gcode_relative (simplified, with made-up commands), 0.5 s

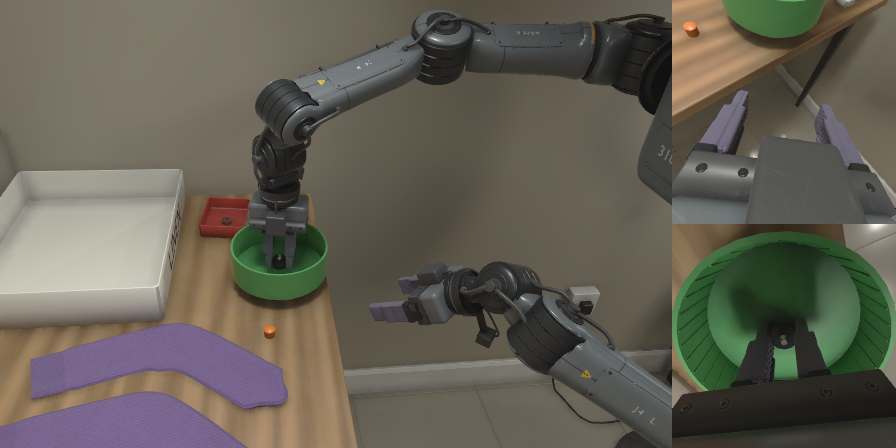R 644 -231 48, 0 1 -100, -97 25 0, 25. L 471 -94 55, 55 -61 -57, -75 -67 0, 75. Base. Camera 716 547 649, -18 -81 -56, -98 18 5

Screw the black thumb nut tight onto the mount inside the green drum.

T1 G91 G1 X-0.1 Y0.0 Z0.0 A-0.2 B0.4 C-55.2 S0.0
T2 G91 G1 X0.0 Y0.0 Z0.0 A0.0 B0.0 C0.0 S74.1
